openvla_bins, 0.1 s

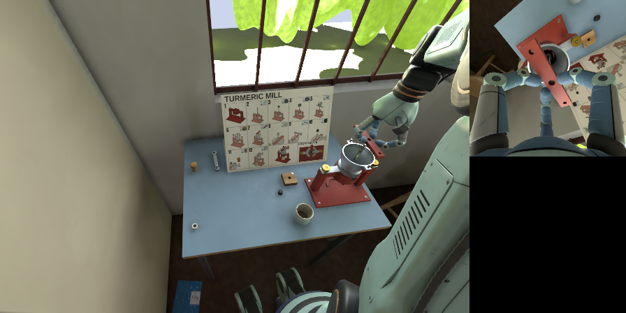R 391 -44 588, -6 66 75, -61 -62 49, 22, tips 0 -19 131, 21 12 132, -13 3 130. Base. Camera 676, 0 -64 -77

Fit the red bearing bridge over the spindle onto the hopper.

128 128 129 127 127 128 13 128 128 128 128 128 128 128 128 128 128 128 128
